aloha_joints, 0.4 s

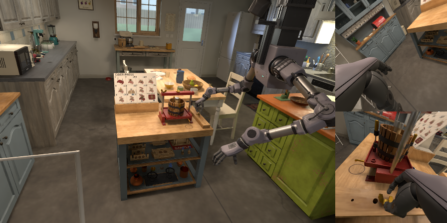R joints -8 31 84 48 -48 -3, 401 -424 823, -11 27 -96, 99 -3 -13, 9, tips 15 29 124, 22 64 125, 5 43 74, -11 40 66, -27 38 59. L joints -48 67 111 12 -24 56, 331 482 950, 0 0 -100, -100 0 0, 96, tips 15 12 123, 26 -105 124, 5 -106 125, -16 -106 122, -40 -102 103. Torso joints 604. Base. Camera 627 1383 1653, 4 -90 -43, -99 -8 7
[-0.838, 1.172, 1.942, 0.203, -0.413, 0.984, 1.00, 0.015, 0.012, 0.123, 0.026, -0.105, 0.124, 0.005, -0.106, 0.125, -0.016, -0.106, 0.122, -0.040, -0.102, 0.103, -0.133, 0.533, 1.474, 0.844, -0.844, -0.056, 0.10, 0.015, 0.029, 0.124, 0.022, 0.064, 0.125, 0.005, 0.043, 0.074, -0.011, 0.040, 0.066, -0.027, 0.038, 0.059, 0.604, 0.000, 0.000, 0.000]

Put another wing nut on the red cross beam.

[-0.838, 1.173, 1.942, 0.202, -0.412, 0.985, 1.00, 0.015, 0.012, 0.123, 0.026, -0.105, 0.124, 0.005, -0.106, 0.125, -0.016, -0.106, 0.122, -0.040, -0.102, 0.103, -0.050, 0.362, 1.477, 0.316, -1.046, 0.284, 0.11, 0.015, 0.028, 0.124, 0.022, 0.064, 0.125, 0.005, 0.043, 0.074, -0.011, 0.040, 0.065, -0.027, 0.038, 0.060, 0.604, 0.000, 0.000, 0.000]
